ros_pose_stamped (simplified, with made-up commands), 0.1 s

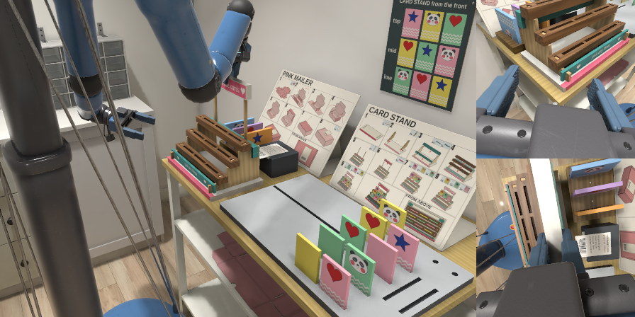R 497 125 321, 4 34 -94, 99 -10 0, 19. L 304 376 119, 65 -71 -25, -76 -62 -19, 94. Base. Camera -253 -914 666, 54 72 -44, 80 -61 -1
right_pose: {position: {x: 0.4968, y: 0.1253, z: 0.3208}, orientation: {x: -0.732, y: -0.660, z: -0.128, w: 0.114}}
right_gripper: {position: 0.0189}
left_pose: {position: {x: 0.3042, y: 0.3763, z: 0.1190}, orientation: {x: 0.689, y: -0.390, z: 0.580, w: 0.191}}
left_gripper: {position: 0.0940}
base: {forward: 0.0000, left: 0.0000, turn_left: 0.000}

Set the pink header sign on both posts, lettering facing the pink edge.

right_pose: {position: {x: 0.4969, y: 0.1254, z: 0.3154}, orientation: {x: -0.731, y: -0.660, z: -0.129, w: 0.115}}
right_gripper: {position: 0.0091}
left_pose: {position: {x: 0.3042, y: 0.3760, z: 0.1191}, orientation: {x: 0.689, y: -0.390, z: 0.580, w: 0.191}}
